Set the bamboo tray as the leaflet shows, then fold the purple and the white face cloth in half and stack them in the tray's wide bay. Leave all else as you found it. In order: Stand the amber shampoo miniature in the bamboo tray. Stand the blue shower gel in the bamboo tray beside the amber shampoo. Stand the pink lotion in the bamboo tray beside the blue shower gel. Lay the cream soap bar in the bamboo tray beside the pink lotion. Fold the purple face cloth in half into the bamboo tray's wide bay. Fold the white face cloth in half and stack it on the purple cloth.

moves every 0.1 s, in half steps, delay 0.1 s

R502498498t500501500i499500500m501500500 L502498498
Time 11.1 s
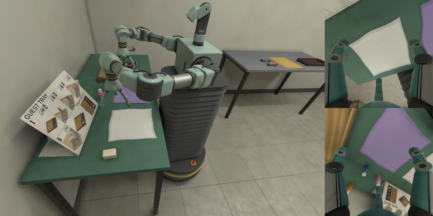C539 R440627522500600500523500403142t500418647i571541647m429541647e466583586 L446634425500600500477500597142t500582647i571459647m429459647e497575376

R502504498t500509500i492496500m508496500
R502518498t500512500i490494500m510494500
R502526500t500511500i491494500m509494500
R502528500t500508499i491495499m509495499
R504520501t500506500i491495500m509495500
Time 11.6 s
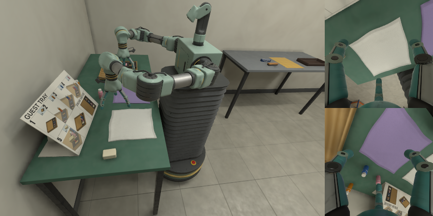C539 R440630522500600500523500403122t500431647i560534647m440534647e466585586 L446634425500600500477500597142t500582647i571459647m429459647e497575376

Rt500505500i491495500m509495500
Rt500506500i490494500m510494500
R502498498t500507500i490494500m510494500
Rt500508500i490494500m510494500
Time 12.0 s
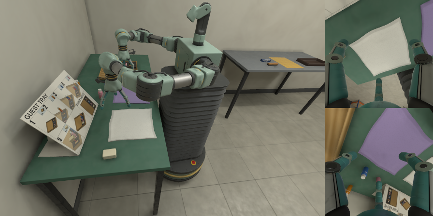C539 R440632522500600500523500403099t500439647i548528647m452528647e466586586 L446634425500600500477500597142t500582647i571459647m429459647e497575376

Rt500508500i490494500m510494500
Rt500508500i491495500m509495500
Rt500508500i496497500m504497500
Rt500509500i497498500m503498500
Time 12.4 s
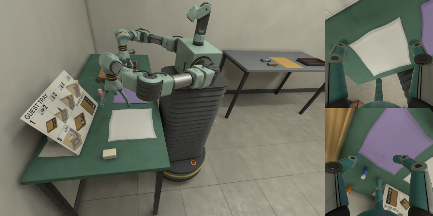C539 R440632522500600500523500403075t500449647i537521647m463521647e466586586 L446634425500600500477500597142t500582647i571459647m429459647e497575376

R504494499t500501500i497499500m503499500
Rt500508499i486492497m514492497
Rt500504500i499500500m501500500
Rt500505500
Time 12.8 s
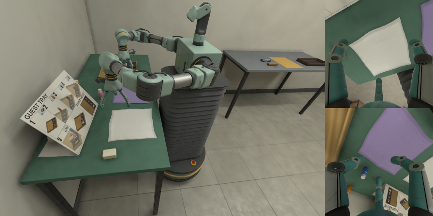C539 R440632522500600500523500403058t500457646i529517646m471517646e466586586 L446634425500600500477500597142t500582647i571459647m429459647e497575376

Rt500502500
hold
hold
B499499502
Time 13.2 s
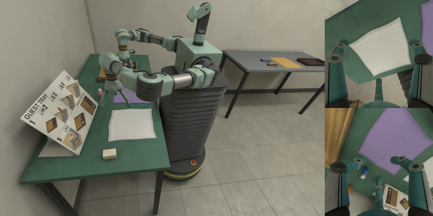C539 R440632522500600500523500403064t500460646i534520647m466520647e466586586 L446634425500600500477500597142t500582647i571459647m429459647e497575376

B496496512
B491490529
B486484547
B482480558
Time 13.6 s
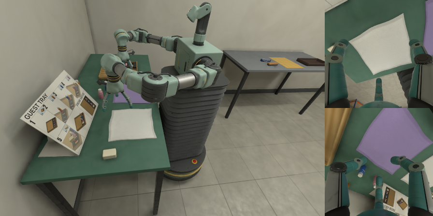C539 R440632516500600500530500405064t500460646i534520647m466520647e461586583 L453635419501600500470500595142t500582647i571459647m429459647e508575375

R505496503 B481479561
B483481556
B487485544
B493491526
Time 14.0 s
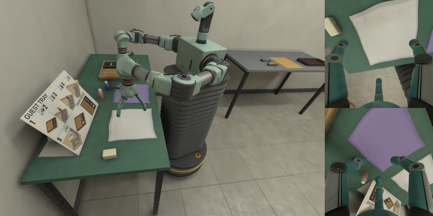C539 R442631507500600500545500411064t500460646i534520647m466520647e452586574 L471634413500600500455500589142t500582647i571459647m429459647e531575377

B496496514
B495495519
B491490535
B487485551
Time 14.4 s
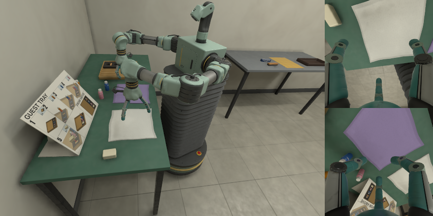C539 R442632500500600500551500414064t500460646i534520647m466520647e448586570 L477635409501600500449500586142t500582647i571459647m429459647e540575378

B484482560
L505494507 B484481561
B486483554
B490488540
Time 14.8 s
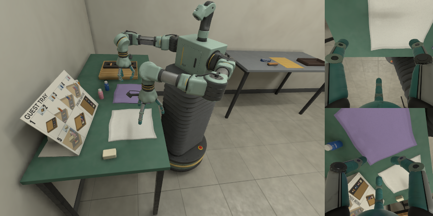C539 R447631489500600500565500424064t500460646i534520647m466520647e440586557 L497634405500600500435500576142t500582647i571459647m429459647e564575384

B495494522
B497497513
B495494521
B491489539
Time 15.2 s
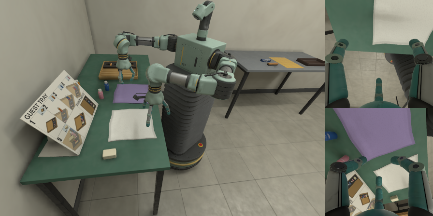C539 R448632483500600500569500428064t500460646i534520647m466520647e438586552 L503635402501600501431500572142t500582647i571459647m429459647e572575387

B487484554
B485482561
B486482560
B488485552
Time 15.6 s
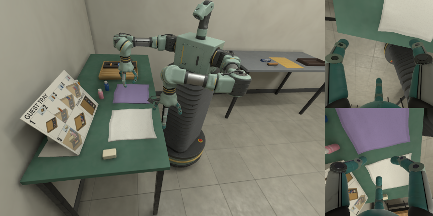C539 R455631473500600500580500441064t500460646i534520647m466520647e433586538 L523634402500600500420500559142t500582647i571459647m429459647e593575397

B491490537
B496495519
B497496513
B495492525
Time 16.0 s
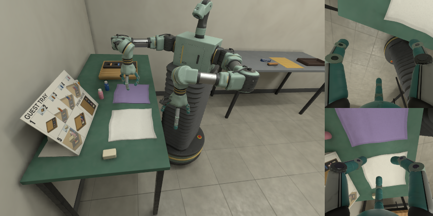C539 R458632467500600500585500447064t500460646i534520647m466520647e432586531 L531634402500600500415500553142t500582647i571459647m429459647e601575403

B490486543
B487482556
B486480561
B487480558
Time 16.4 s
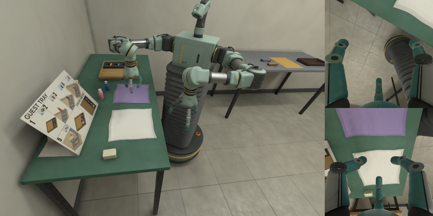C539 R466631459500600500592500460064t500460646i534520647m466520647e429586518 L547634405500600500408500540142t500582647i571459647m429459647e617575416

B489483549
B492489533
B497496515
hold
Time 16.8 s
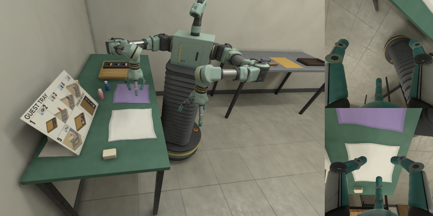C539 R470632454500600500595500470064t500460646i534520647m466520647e429586509 L557634409500600500405500530142t500582647i571459647m429459647e625575427

hold
hold
hold
hold
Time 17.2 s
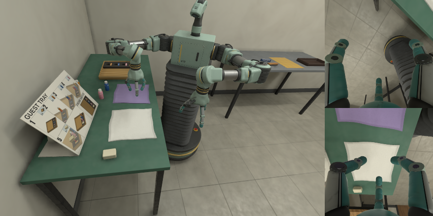C539 R471632453500600500595500470064t500460646i534520647m466520647e429586509 L557634408500600500405500530142t500582647i571459647m429459647e625575427

hold
hold
hold
hold
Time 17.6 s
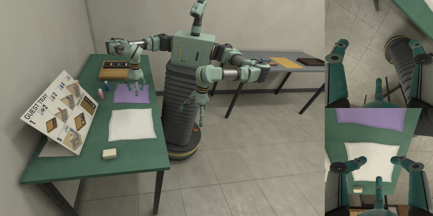C539 R471632454500600500595500470064t500460646i534520647m466520647e429586509 L557634408500600500405500530142t500582647i571459647m429459647e625575427

hold
R497498503
R478498514500500502500
R453500524
R421500540499500506500
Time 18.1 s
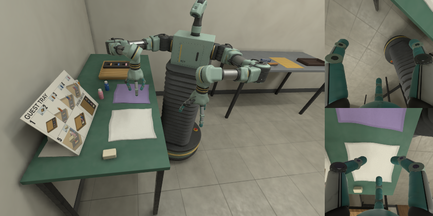C539 R469632454500600500595500470064t500460646i534520647m466520647e428586511 L557634408500600500405500531142t500582647i571459647m429459647e625575427

R396502552499500506500
R377504563498500508500
R370504567498500508500
R368504567498500508500
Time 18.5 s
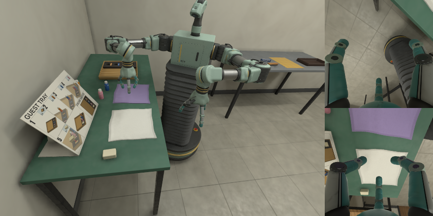C539 R453633462497600499595503470064t500460646i534520647m466520647e422585527 L557634408500600500405500531142t500582647i571459647m429459647e625575427

R368504567500500508500
R368504567500500510500
R368504567500500510500
R368502567498500510500
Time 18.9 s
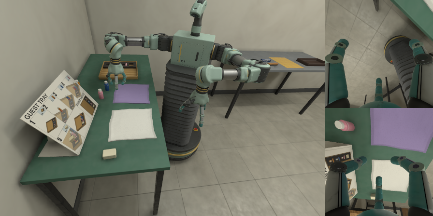C539 R432634472493600499595507470064t500460646i534520647m466520647e420584543 L557634408500600500405500531142t500582647i571459647m429459647e625575427

R368502567498500510500
R368504567498500508500
R368504567500500508500
R368504567500500510500
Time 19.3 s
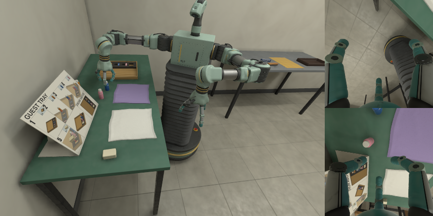C539 R411635483489599498595510470064t500460646i534520647m466520647e419584555 L557634409500600500405500531142t500582647i571459647m429459647e625575427

R368502567500500510500
R368502567498500510500
R368502567498500510500
R368504567498500510500
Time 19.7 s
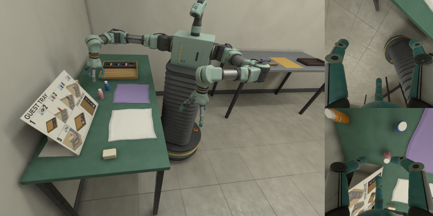C539 R389636493484599497594514470064t500460646i534520647m466520647e420585562 L557634408500600500405500531142t500582647i571459647m429459647e625575427

R368504567500500510500
R368504567500500510500
R370506565500500510500
R380508561498500510500
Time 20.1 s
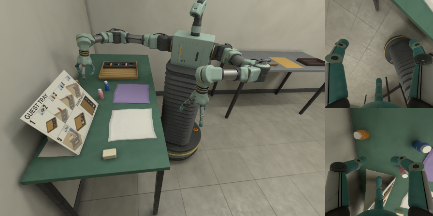C539 R368637503480598497594518470064t500460646i534520647m466520647e420585563 L557634408500600500405500531142t500582647i571459647m429459647e625575427

R394512554498500508500
R419516541
R446518529499502506500
R472514516
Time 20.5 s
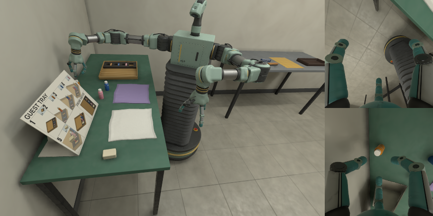C539 R351640511477597496593521470064t500460646i534520647m466520647e420586558 L557634408500600500405500531142t500582647i571459647m429459647e625575427

hold
R497500503500500502500
hold
hold
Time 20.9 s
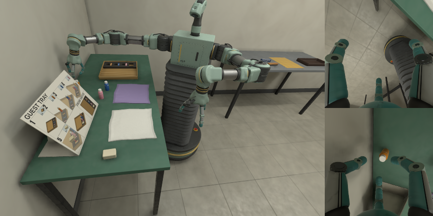C539 R348641512476597496593522469064t500460646i534520647m466520647e420586558 L557634408500600500405500531142t500582647i571459647m429459647e626575427

hold
R502518498t500503500i498499500m502499500
R501542494502500502500t500504500i494496499m506496499
R500564492t500502500i499499500m501499500
R500572492
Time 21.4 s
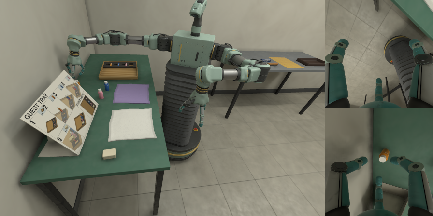C539 R348645512475597496592523469057t500463646i531518646m469518646e420588556 L557634408500600500405500530142t500582647i571459647m429459647e625575427

R501574496e501520480
R502572500e501516480
R504562501e502518482
R504550501
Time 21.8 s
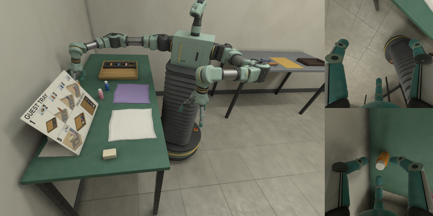C539 R348658511475597497592523469059t500463646i532519647m468519647e420591554 L557634408500600500405500531142t500582647i571459647m429459647e625575427

R504532501
hold
hold
hold
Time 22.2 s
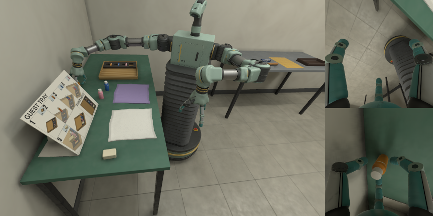C539 R348663511475597497592523469059t500463646i533519647m467519647e420592553 L557634408500600500405500531142t500582647i571459647m429459647e626575427

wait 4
R504494501
hold
hold
hold
R503496503
hold
hold
Rt500505500i495497500m505497500
hold
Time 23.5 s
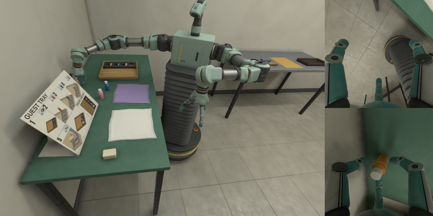C539 R348663511475597497592523469059t500463646i532519647m468519647e420592554 L557634408500600500405500531142t500582647i571459647m429459647e625575427

R504496501t500505500m505497500
Rt500505500i495497500m505497500
Rt500504500i495497500m505497500
Rt500504500i495497500m505497500
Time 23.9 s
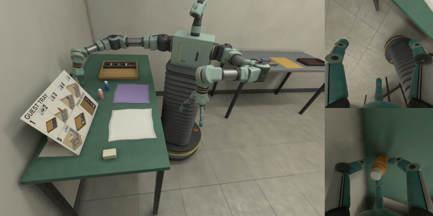C539 R348663511475597497592523469045t500470646i526515647m474515647e420592554 L557634408500600500405500531142t500582647i571459647m429459647e625575427

Rt500505500i495497500m505497500
Ri495497500m505497500
Rt500504500i495497500m505497500
Rt500504500i495497500m505497500
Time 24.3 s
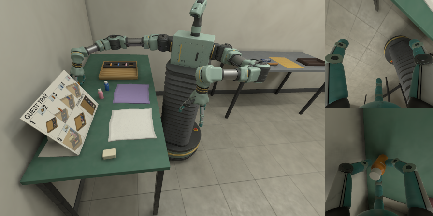C539 R348663511475597497592523469032t500475646i521512647m480512647e420592554 L557634408500600500405500531142t500582647i571459647m429459647e625575427

Rt500502500i500500499m502499499
Rt500506498i491495496m508495496
Rt500512495i483490491m516491491
hold
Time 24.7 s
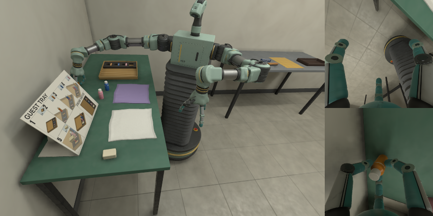C539 R348663511475597497592523469029t500477647i519511647m482511647e420592554 L557634408500600500405500530142t500582647i571459647m429459647e625575427

Rt500511495
hold
hold
hold
